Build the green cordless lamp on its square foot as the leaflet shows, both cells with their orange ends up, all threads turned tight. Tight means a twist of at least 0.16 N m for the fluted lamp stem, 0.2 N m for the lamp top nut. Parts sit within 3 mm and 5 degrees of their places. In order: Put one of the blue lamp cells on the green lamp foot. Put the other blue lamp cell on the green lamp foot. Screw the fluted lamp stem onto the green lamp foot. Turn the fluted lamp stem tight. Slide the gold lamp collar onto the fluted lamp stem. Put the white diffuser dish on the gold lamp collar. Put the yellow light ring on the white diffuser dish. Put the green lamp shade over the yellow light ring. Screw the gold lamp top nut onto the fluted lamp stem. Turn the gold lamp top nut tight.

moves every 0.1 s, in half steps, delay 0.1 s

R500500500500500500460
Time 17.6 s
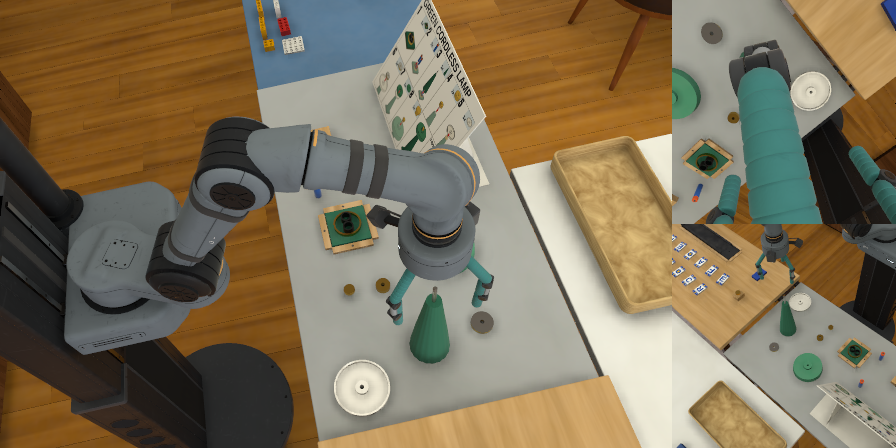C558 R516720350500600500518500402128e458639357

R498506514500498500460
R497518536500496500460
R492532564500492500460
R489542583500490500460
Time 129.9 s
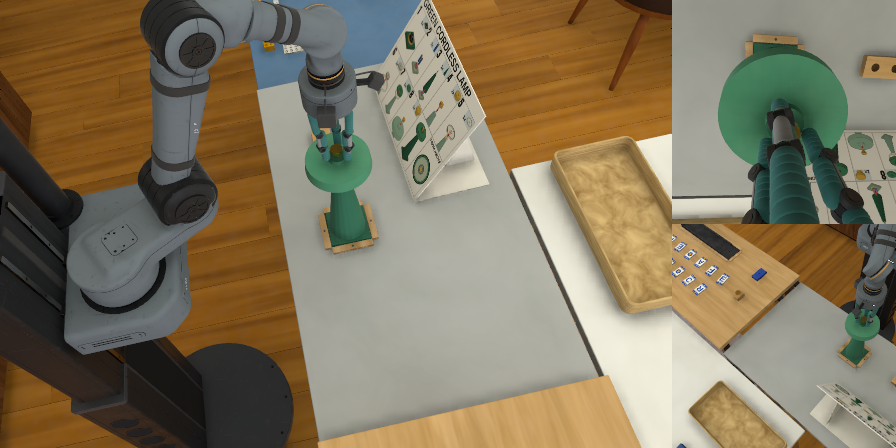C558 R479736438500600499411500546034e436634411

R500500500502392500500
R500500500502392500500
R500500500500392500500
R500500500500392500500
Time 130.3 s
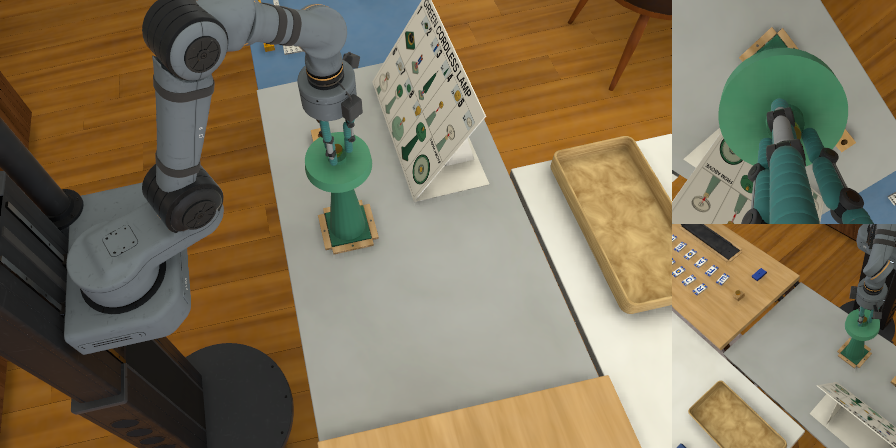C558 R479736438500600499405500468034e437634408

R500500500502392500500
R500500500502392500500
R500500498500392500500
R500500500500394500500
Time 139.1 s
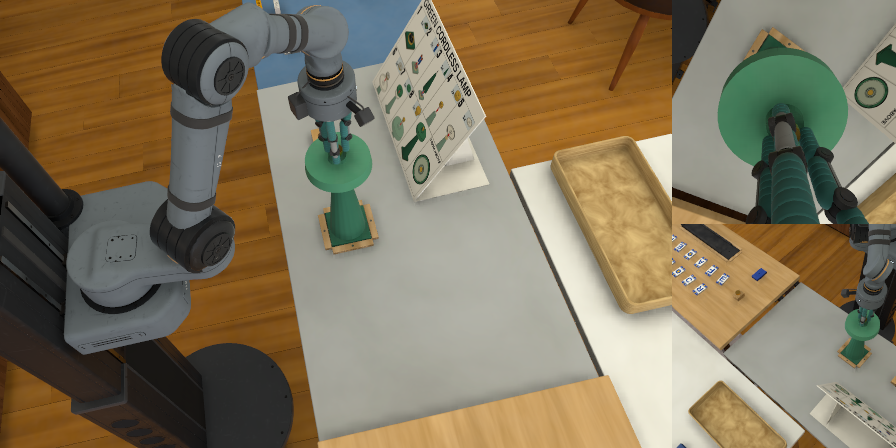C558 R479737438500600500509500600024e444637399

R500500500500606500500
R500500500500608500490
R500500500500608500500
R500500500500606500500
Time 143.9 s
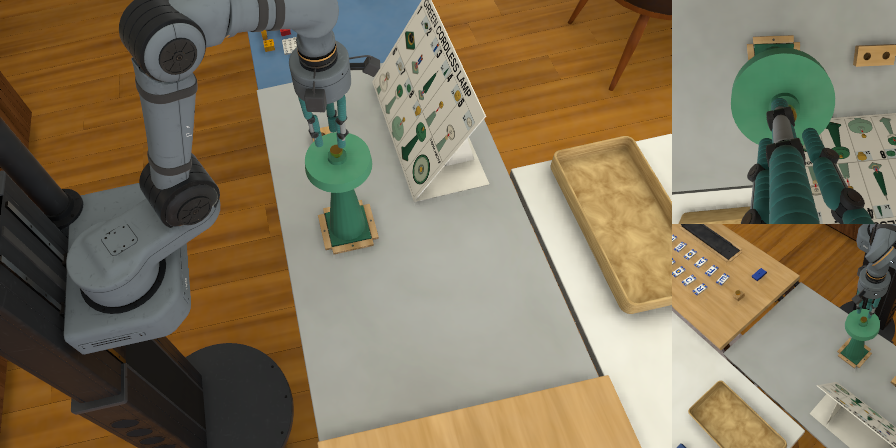C558 R477722437500600500422500563035e431632406

R482432487
R487448490
R491464495
R494482497
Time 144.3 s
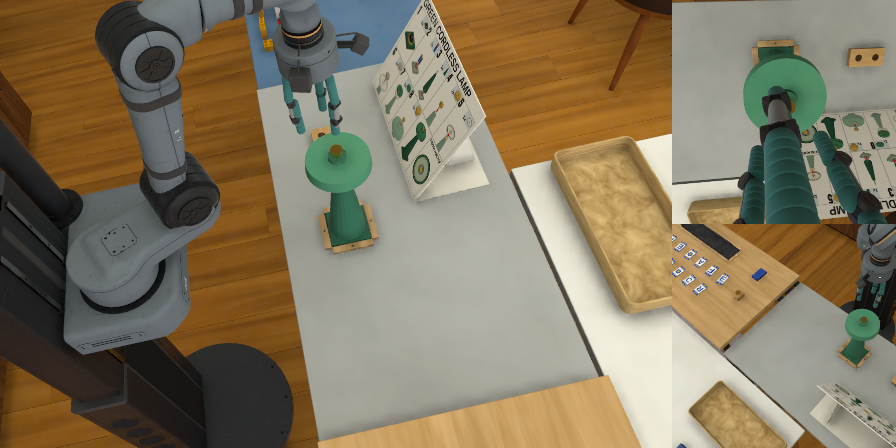C558 R473708434501600500422500563063e425630401

hold
hold
hold
hold
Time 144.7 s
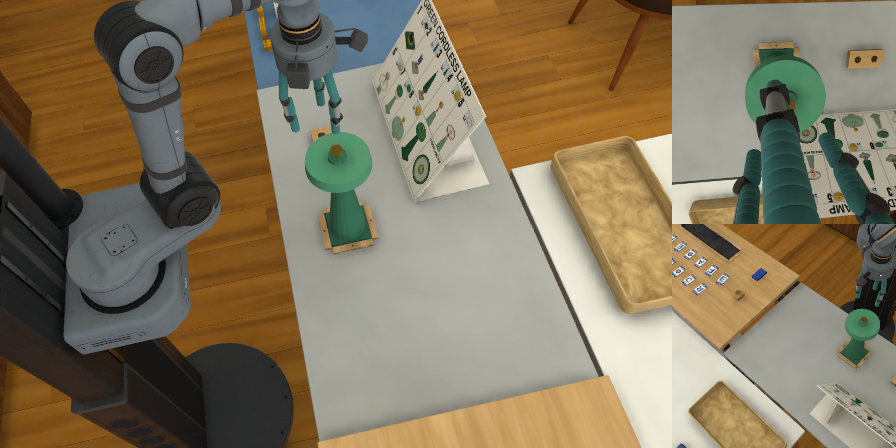C558 R473707434500600500422500563070e424630401

hold
hold
hold
hold
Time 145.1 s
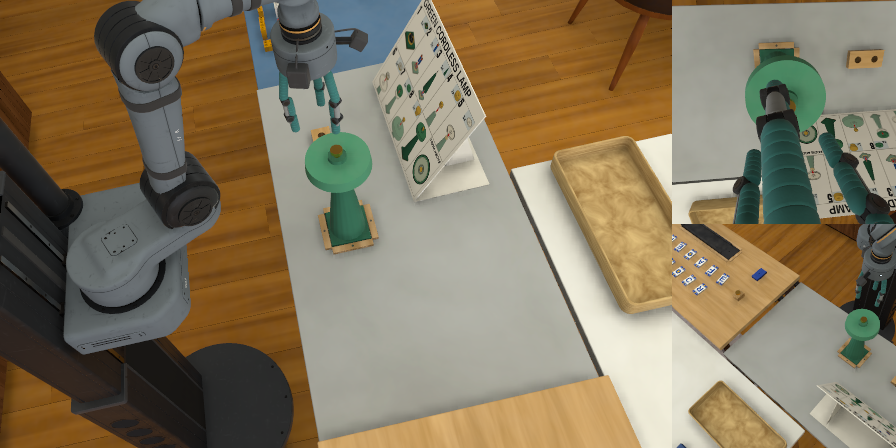C558 R473707434500600500422500563070e424630401

hold
hold
hold
hold
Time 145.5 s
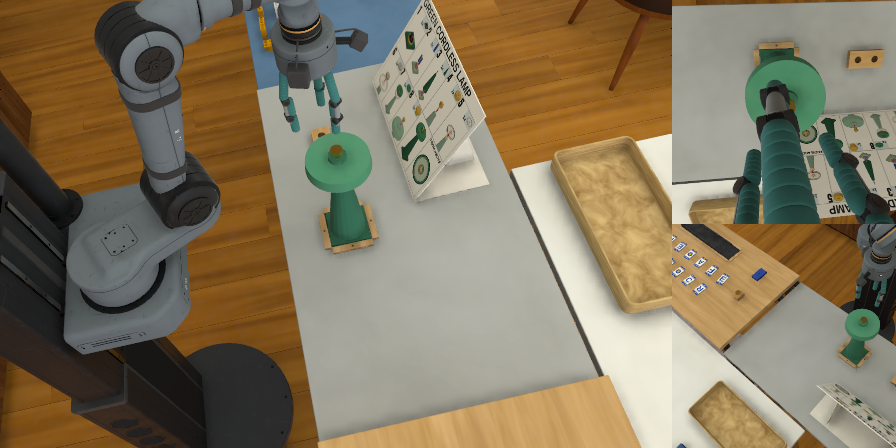C558 R473707434500600500422500563070e424630401

done
